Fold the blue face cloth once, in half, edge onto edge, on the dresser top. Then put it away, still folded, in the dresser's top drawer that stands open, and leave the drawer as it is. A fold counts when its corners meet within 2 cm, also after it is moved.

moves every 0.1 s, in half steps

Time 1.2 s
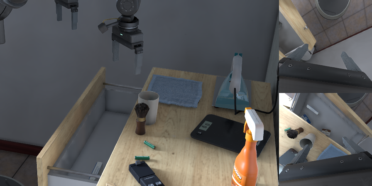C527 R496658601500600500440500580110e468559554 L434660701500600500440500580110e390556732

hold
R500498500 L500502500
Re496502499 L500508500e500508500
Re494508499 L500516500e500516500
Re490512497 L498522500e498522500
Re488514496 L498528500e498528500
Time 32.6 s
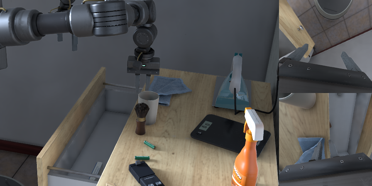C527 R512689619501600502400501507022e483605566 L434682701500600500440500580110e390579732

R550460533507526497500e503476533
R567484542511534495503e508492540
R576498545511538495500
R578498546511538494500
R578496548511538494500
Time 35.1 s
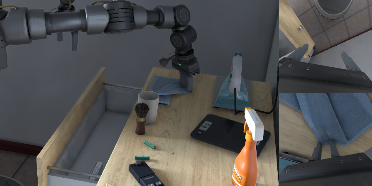C527 R554697644517598511446500584025e487619610 L434682701500600500440500580110e390579732

R500504502500500500494
R497504504
R497504506500500500492
R495504505
R495504505500500500496
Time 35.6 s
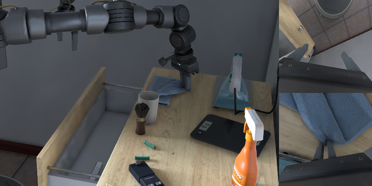C527 R554697645517598511446500584009e487619609 L434682701500600500440500580110e390579732

R495504507
R495504507
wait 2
R500504502
R500504502500498500495
hold
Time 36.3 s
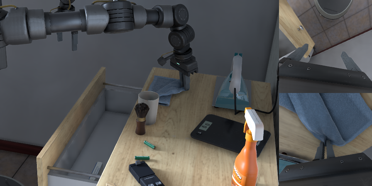C527 R553697646517598511446500584009e487619609 L434682701500600500440500580110e390579732

hold
hold
hold
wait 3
R500504500500500502490
R495494503498498500500
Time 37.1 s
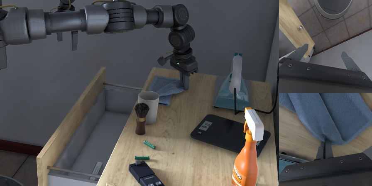C527 R553697646517598511446500584003e487619609 L434682701500600500440500580110e390579732

R489478506496496499500
R480458511494492499500
R471442516490486497500
R467440521487480494500
R467446521482478495500
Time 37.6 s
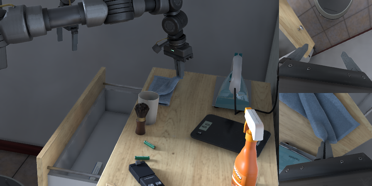C527 R547685650519598505436509577003e487611608 L434682701500600500440500580110e390579732

R469458522482476495500
R468468524483476493500
R468480524483476493500e491472523
R470492524480474495500e486476526
R470504526480474495500
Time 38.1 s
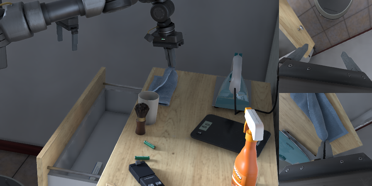C527 R539680656524597494422523559003e484603613 L434682701500600500440500580110e390579732

R472512528483474493500
R471522530483476493500
R471534530484480496500
R476542529488484496500
R482540526492488497500
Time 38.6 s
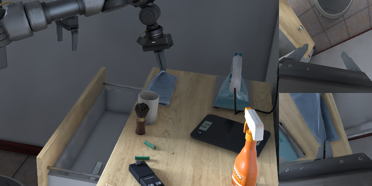C527 R532687663531594486415533540003e482604622 L434682701500600500440500580110e390579732

R490528517
R495514507
hold
hold
hold
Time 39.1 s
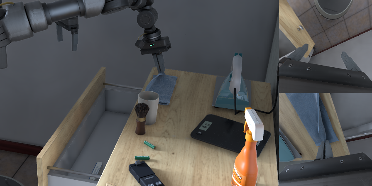C527 R531690665531594486414534539003e482607624 L434682701500600500440500580110e390579732

R493508503
R487516504
R487522504
R490520503500500500519
R494514501
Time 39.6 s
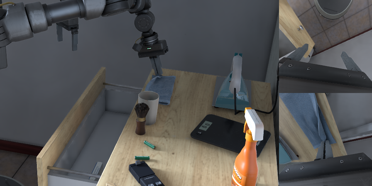C527 R528694666531594486415534539003e482609624 L434682701500600500440500580110e390579732

R496504501500498502500
R489498505503498508500
R483494508508500517500
R478492509512500526500
R474494512514500530500
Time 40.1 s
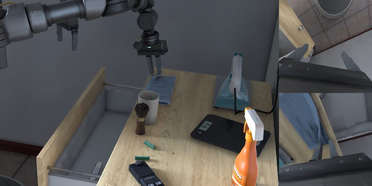C527 R525694667518598492410519540022e483609623 L434682701500600500440500580110e390579732

R474500512516500533500
R474506512514500530500
R480512509509500520500
R485518506
R493516503
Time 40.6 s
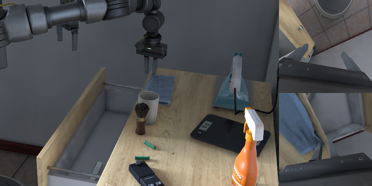C527 R520696670500600500409500541022e483612622 L434682701500600500440500580110e390579732

R496510501
hold
R498502500
R500488500500500502500
R500468500500500502506e494472501
